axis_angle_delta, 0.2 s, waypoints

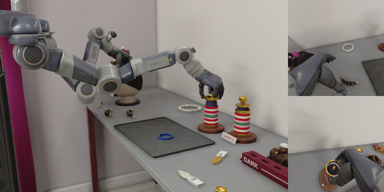R 778 -127 909, 18 36 -92, 89 -45 0, 37, tips 15 9 124, 15 79 126, 6 43 68, -10 41 61, -21 40 56. L 474 221 982, 16 -30 -94, -88 -48 0, 96, tips 15 12 123, 21 -106 124, 4 -106 125, -13 -107 122, -28 -104 102. Base. Camera 228 -1309 1209, 21 95 -22, 98 -22 -3

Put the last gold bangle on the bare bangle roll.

right position: 0.0 0.0 -2.2; gripper: 2.2; thumb: 0.0 0.5 0.0; index: 0.0 -0.5 0.0; middle: 0.0 0.0 0.0; ring: 0.0 0.0 0.0; little: 0.1 0.0 0.1
left position: 0.0 0.0 0.0
base: 0.0 0.0 0.0
